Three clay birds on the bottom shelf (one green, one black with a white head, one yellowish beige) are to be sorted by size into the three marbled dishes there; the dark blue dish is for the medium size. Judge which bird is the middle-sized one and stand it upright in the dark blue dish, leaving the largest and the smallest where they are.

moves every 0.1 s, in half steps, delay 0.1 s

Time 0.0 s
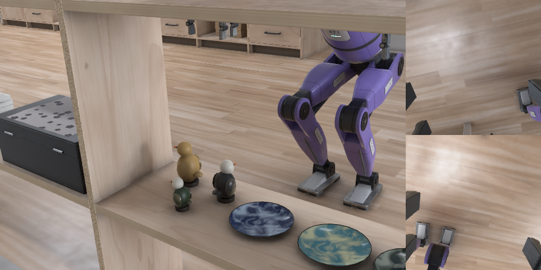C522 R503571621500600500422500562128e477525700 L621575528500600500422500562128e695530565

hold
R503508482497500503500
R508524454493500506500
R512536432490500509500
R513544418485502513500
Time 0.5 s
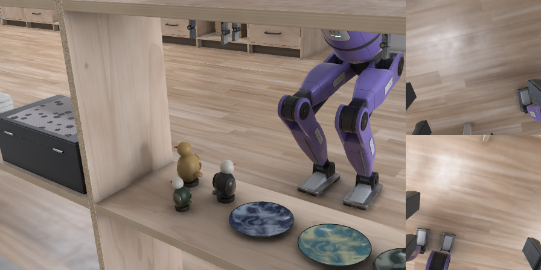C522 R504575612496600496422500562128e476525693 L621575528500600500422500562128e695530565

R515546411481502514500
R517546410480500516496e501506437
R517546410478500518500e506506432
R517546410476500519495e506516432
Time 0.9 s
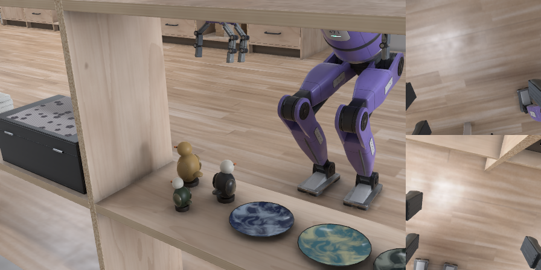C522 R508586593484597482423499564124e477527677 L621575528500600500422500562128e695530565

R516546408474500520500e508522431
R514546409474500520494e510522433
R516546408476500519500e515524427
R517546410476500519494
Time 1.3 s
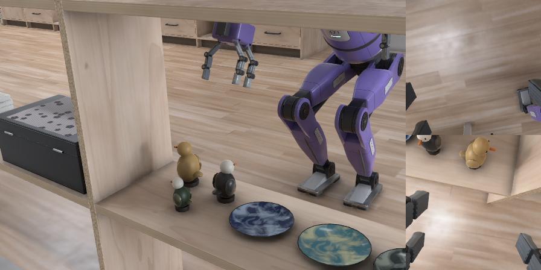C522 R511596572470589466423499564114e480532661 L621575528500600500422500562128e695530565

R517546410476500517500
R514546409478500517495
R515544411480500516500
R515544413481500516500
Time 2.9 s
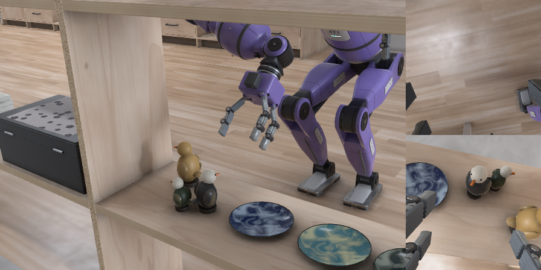C522 R517618530453571447426500567101e498551627 L621574528500600500422500562128e695530565

R453560442500524500500
R446562440500530500480
R447558442500530500500
R452554447498526501500
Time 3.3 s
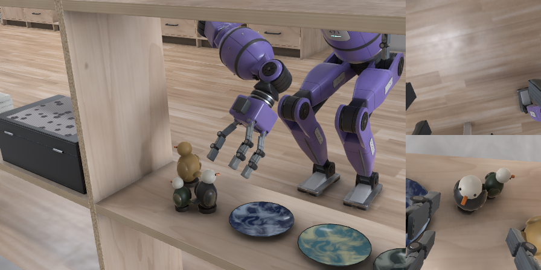C522 R506631517443571459441500581081e511562617 L621575528500600500422500562128e695530565

R459546455498520501500
R466538466499514502500
R473528478499510502500
R482520486498506501460
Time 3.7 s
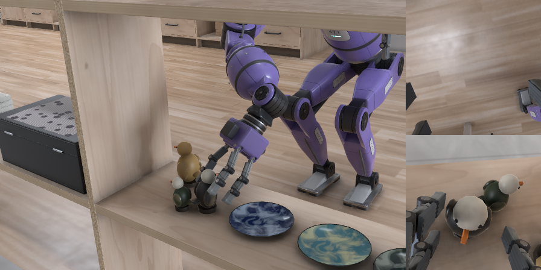C522 R498641509438571467452500588081e527571610 L621575528500600500422500562128e695530565

R488512495498502501460
R496506499500500500460
hold
hold
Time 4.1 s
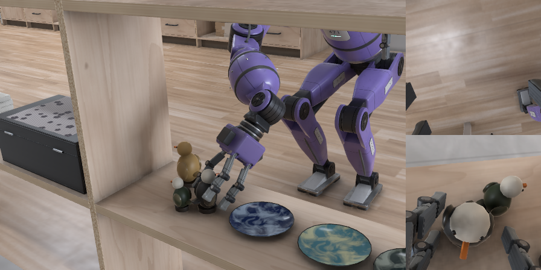C522 R497642508438571467453500588069e529572609 L621575528500600500422500562128e695530565

R500500500500500500469
hold
R500502500
hold
hold
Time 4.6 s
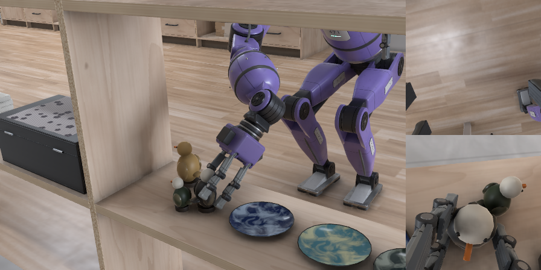C522 R497642508438571467453500588052e529572609 L621575528500600500422500562128e695530565

hold
R509478493500492500500
R517456487500484500500
R528452480500476500500
R538464473500468500500
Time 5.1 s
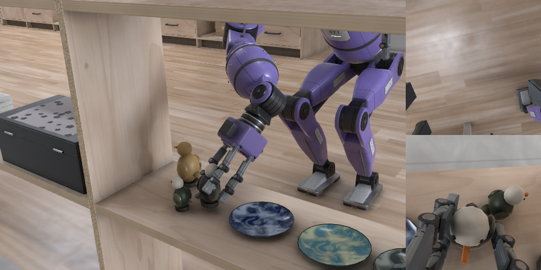C522 R501635506442571460443500582049e524567610 L621575528500600500422500562128e695530565

R541476470500466500500
R541484470500464500500
R541490470500464500500
R542496472500464500500
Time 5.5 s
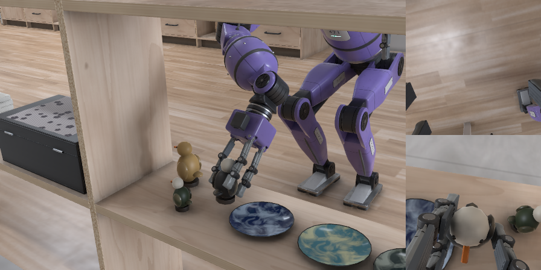C522 R510631499454571446423499564049e520564612 L621575528500600500422500562128e695530565

R544500471499464498500
R543502469499464498500
R545508469500466500500
R545512469498468501500
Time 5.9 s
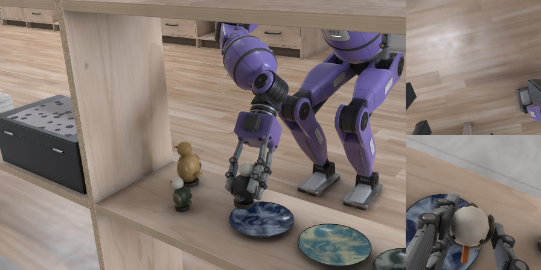C522 R521632491473571435407499538049e521565611 L621575528500600500422500562128e695530565

R537516475498478501500
R523518485500488500500
R512514492500494500500
hold
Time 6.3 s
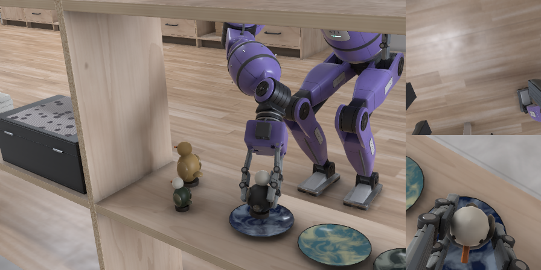C522 R526635488479571433404499530049e525568610 L621575528500600500422500562128e695530565

hold
hold
R501512502500500492500
R499522504500500485500
R497522503
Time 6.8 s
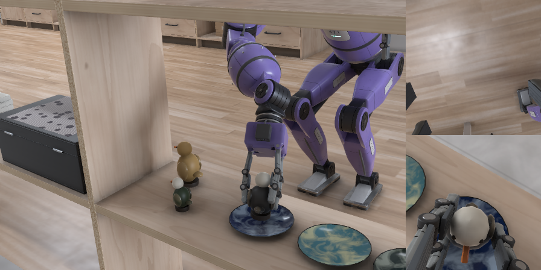C522 R526637489482572433404503529049e524570611 L621575528500600500422500562128e695530565

R498516501
hold
R502502499
hold
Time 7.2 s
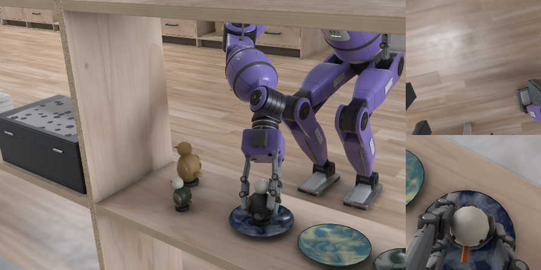C522 R525640489483572432405506529049e525571611 L621575528500600500422500562128e695530565

hold
R500502500500500500519
hold
hold
R500500500
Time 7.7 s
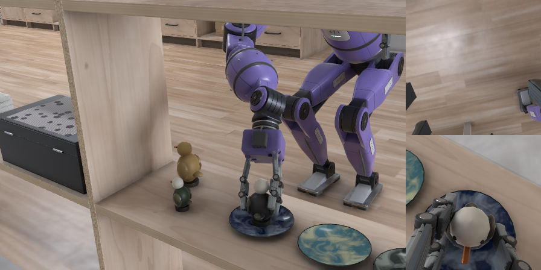C522 R525640489483572432405506529067e525572611 L621575528500600500422500562128e695530565

hold
hold
R503488510
R507470527
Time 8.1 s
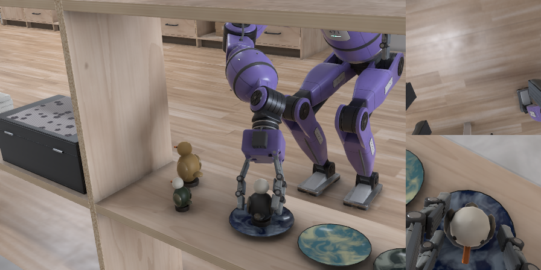C522 R526639490483572432405506529069e523571611 L621575528500600500422500562128e695530565

R508452543500500500509
R513442555
R514440558502500499520
R513444555
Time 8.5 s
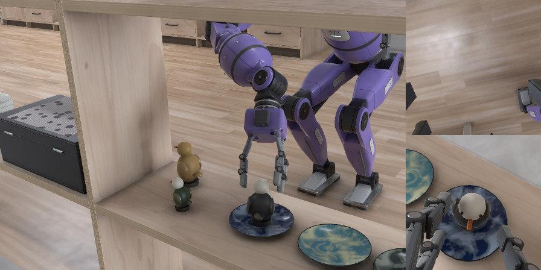C522 R529627501483572432405506529069e509561618 L621575528500600500422500562128e695530565

R511450547502500499522
R509458541
R506470528
R501488512
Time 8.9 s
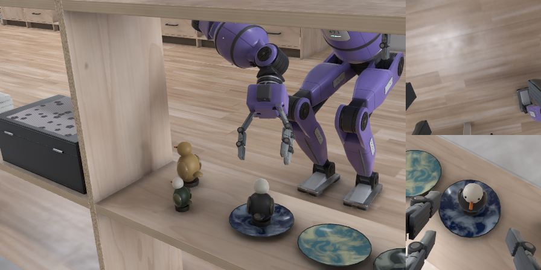C522 R531618510483572432405505529091e502554624 L621575528500600500422500562128e695530565

hold
hold
hold
hold
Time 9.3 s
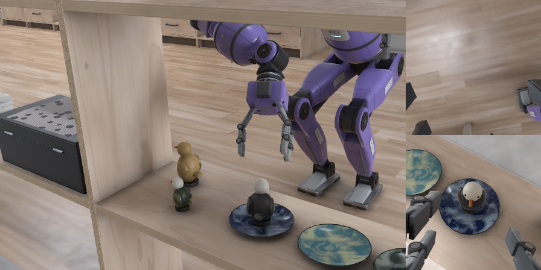C522 R531618510483572433405506530091e502554624 L621575528500600500422500562128e695530565

hold
hold
hold
hold
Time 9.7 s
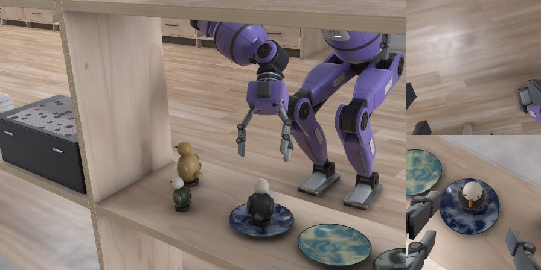C522 R531618510483572433405506530091e502554624 L621575528500600500422500562128e695530565

hold
hold
hold
hold
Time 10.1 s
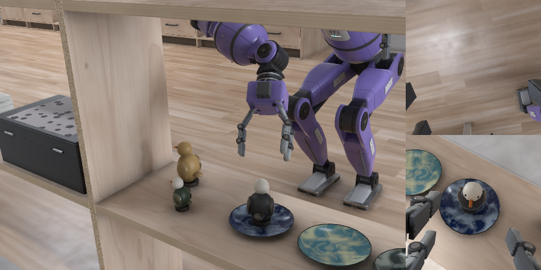C522 R531618510483572433405506530091e502554624 L621575528500600500422500562128e695530565

done
